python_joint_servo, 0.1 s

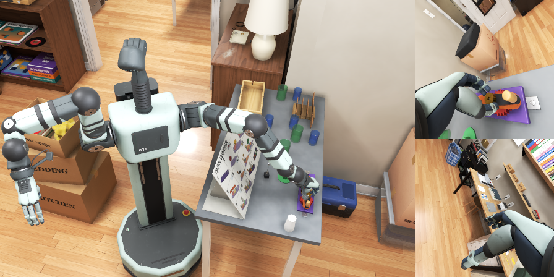R joints 157 -9 -81 109 -76 -27 -11, 383 -410 406, 0 0 -100, 100 0 0, 81, tips 13 -10 103, 18 89 104, 3 90 105, -11 90 102. L joints 119 28 -24 83 24 -11 52, 422 618 69, 0 1 -100, 8 -100 -1, 27, tips 14 -19 104, 20 -59 105, 5 -59 105, -8 -34 52. Torso joints 755. Base. Camera 1174 -143 1382, -66 25 -71, 33 94 1
right.servo_j([2.741, -0.149, -1.413, 1.896, -1.327, -0.464, -0.191])
right.gripper.move(0.081)
right.move_thumb(0.013, -0.010, 0.103)
right.move_index(0.018, 0.089, 0.104)
right.move_middle(0.003, 0.090, 0.105)
right.move_ring(-0.011, 0.090, 0.102)
left.servo_j([2.069, 0.491, -0.422, 1.450, 0.416, -0.193, 0.900])
left.gripper.move(0.027)
left.move_thumb(0.014, -0.019, 0.104)
left.move_index(0.020, -0.059, 0.105)
left.move_middle(0.005, -0.059, 0.105)
left.move_ring(-0.008, -0.034, 0.052)
torso.move(0.755)
base.move(0.000, 0.000, 0.000)

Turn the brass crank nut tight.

left.servo_j([2.068, 0.490, -0.421, 1.447, 0.416, -0.197, 0.900])
left.gripper.move(0.028)
left.move_middle(0.006, -0.060, 0.105)
left.move_ring(-0.008, -0.034, 0.055)
